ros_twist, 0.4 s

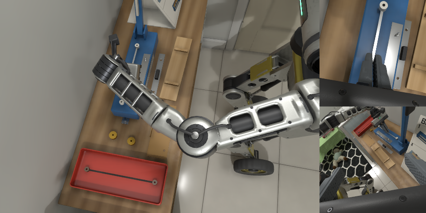R 303 -308 406, 33 79 -52, 83 -50 -23, 110. L 550 56 76, -5 -49 -87, -100 8 0, 4. Base. Camera 351 489 847, 10 -38 -92, -99 -11 -6

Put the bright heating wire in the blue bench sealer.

right_twist: {linear: {x: 0.000, y: 0.000, z: 0.000}, angular: {x: 0.00, y: 0.00, z: 0.00}}
right_gripper: {position: 0.110}
left_twist: {linear: {x: 0.000, y: 0.000, z: -0.026}, angular: {x: 0.00, y: 0.00, z: 0.00}}
left_gripper: {position: 0.005}
cmd_vel: {linear: {x: 0.000, y: 0.000}, angular: {z: 0.000}}
